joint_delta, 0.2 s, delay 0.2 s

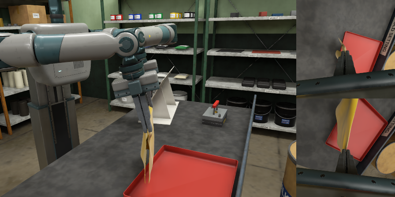R joints 94 30 -90 77 -90 80 -79, 758 -163 256, 17 13 -98, 78 59 21, 2. L joints 95 13 -91 95 84 -96 28, 624 11 255, 16 13 -98, 78 59 21, 2. Torso joints 759. Base. Camera 1184 -670 563, -61 73 -31, 77 63 -2

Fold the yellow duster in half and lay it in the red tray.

R476457508408430398575499 L500506455386383574279498 B500500500
